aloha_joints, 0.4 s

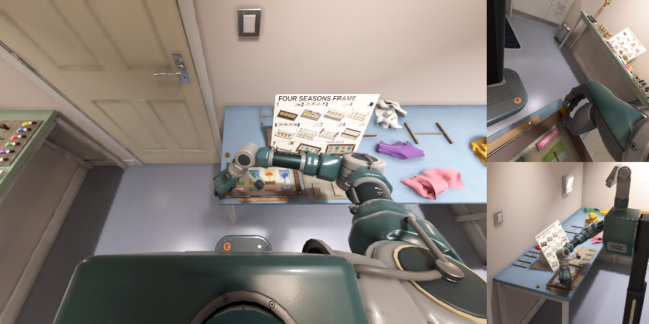R joints 49 29 -88 101 82 -58 -60, 325 66 832, 1 0 -100, -55 84 0, 14, tips 11 33 123, 23 64 124, 5 62 124, -10 41 58, -21 40 53. Torso joints 793. Base. Head 0 62. Camera 120 -1 1495, 47 0 -88, 0 -100 0
[0.861, 0.505, -1.531, 1.771, 1.439, -1.006, -1.042, 0.15, 0.011, 0.033, 0.123, 0.023, 0.064, 0.124, 0.005, 0.062, 0.124, -0.010, 0.041, 0.058, -0.021, 0.040, 0.053, 0.793, 0.000, 0.000, 0.000, 0.001, 1.081]

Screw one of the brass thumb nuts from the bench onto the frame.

[0.531, 0.605, -1.328, 2.031, 0.648, -0.919, -0.004, 0.00, 0.021, 0.052, 0.117, 0.022, 0.058, 0.123, 0.005, 0.051, 0.120, -0.010, 0.042, 0.056, -0.021, 0.041, 0.051, 0.794, 0.000, 0.000, 0.000, 0.000, 1.081]
